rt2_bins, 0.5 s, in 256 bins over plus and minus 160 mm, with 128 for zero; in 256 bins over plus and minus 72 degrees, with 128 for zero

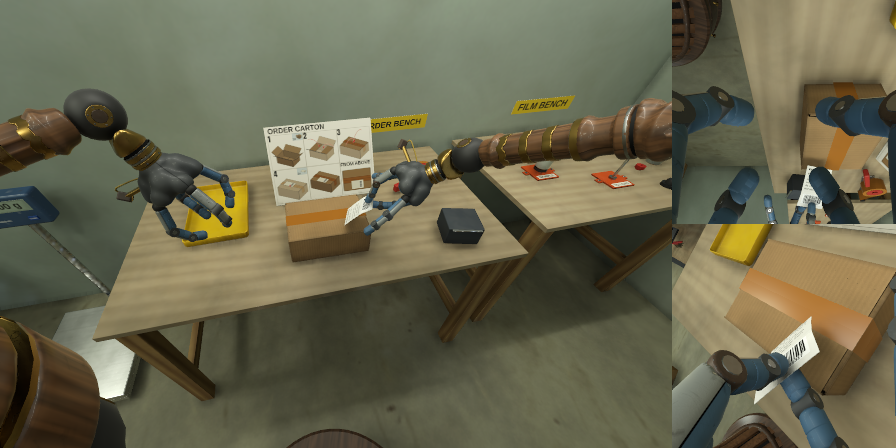R 748 11 210, 2 78 -63, 1 -63 -78, 0, tips 0 -8 178, 124 0 174, 0 8 178, -121 0 175. L 540 380 279, 13 -38 -91, 45 85 -29, 77, tips 0 49 177, 47 0 177, 0 -47 177, -47 0 177. Base. Head 9 45. Camera 117 15 734, 70 11 -71, 16 -99 0

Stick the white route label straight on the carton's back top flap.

0 123 198 127 126 130 160 255 128 128 128 128 128 128 128 128 128 128 128 128 203 83 102 157 139 131 177 128 128 131 133 128 133 128 123 133 123 128 133 128 128 128 128 128
